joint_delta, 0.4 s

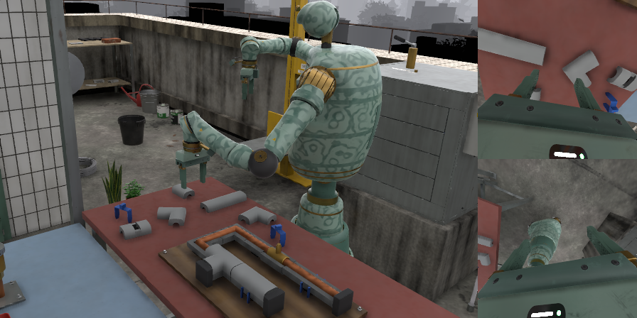R joints 106 59 -94 120 -119 113 -157, 396 -260 305, 0 0 -100, 0 -100 0, 110. L joints 28 44 -20 103 103 -138 43, 426 357 120, -1 0 -100, 55 84 0, 70. Torso joints 404. Base. Camera -92 1715 768, 24 -90 -36, -96 -27 3

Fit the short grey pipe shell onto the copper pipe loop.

R499500500500500499500500 L621319410339368517507500 B500500500
